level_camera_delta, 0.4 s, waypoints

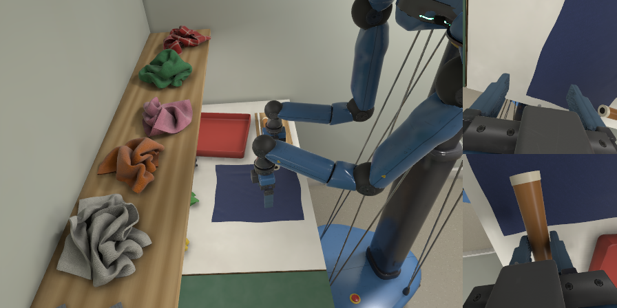R 105 1003 1085, 0 100 1, -100 0 0, 33. L 46 925 785, 0 100 0, -16 0 99, 94. Base. Camera 1855, -5 68 73, 100 8 0

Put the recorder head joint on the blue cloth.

R475524384499500500495 L500500500
